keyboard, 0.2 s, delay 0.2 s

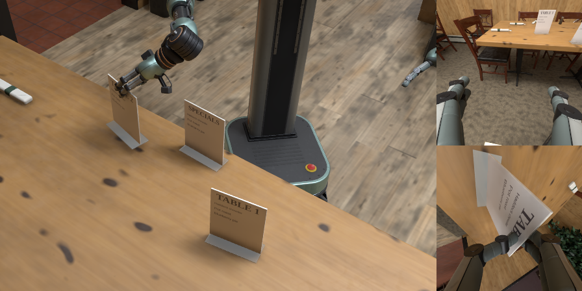R -232 905 1165, -73 69 4, -45 -43 -79, 0, tips 0 6 136, 12 16 149, -12 16 149. L 679 967 1278, -40 47 -79, -88 5 47, 126, tips 0 75 145, 12 -74 147, -12 -74 147. Camera 1858, 2 69 72, 100 -3 0

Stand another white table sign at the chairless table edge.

R> d24 f5 w18 q5
